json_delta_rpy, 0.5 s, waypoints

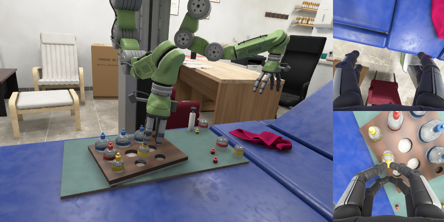R 503 -284 816, -3 -12 -99, -89 46 -3, 3, tips 19 -9 146, 18 10 146, -18 6 145, -18 -4 146. L 376 469 887, 0 0 -100, 0 -100 0, 126, tips 18 74 147, 18 -74 147, -18 -74 147, -18 74 147. Base. Camera 1024 -590 1134, -78 53 -34, 54 84 7

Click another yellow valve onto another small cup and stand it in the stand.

{"right": {"position": {"x": -1.2, "y": -6.2, "z": -4.3}, "rotation": {"roll": -1.3, "pitch": 0.2, "yaw": 0.1}, "grip": 0.00, "thumb": {"thumb_x": 0.0, "thumb_y": 12.1, "thumb_z": -5.3}, "index": {"index_x": 0.0, "index_y": -19.4, "index_z": -9.4}, "middle": {"middle_x": 0.0, "middle_y": -17.5, "middle_z": -9.0}, "ring": {"ring_x": 0.0, "ring_y": 17.6, "ring_z": -9.8}}, "left": {"position": {"x": 0.1, "y": 0.1, "z": -0.2}, "rotation": {"roll": -0.1, "pitch": 0.0, "yaw": 0.0}}, "base": {"forward": 0.0, "left": -0.1, "turn_left": 0.0}}
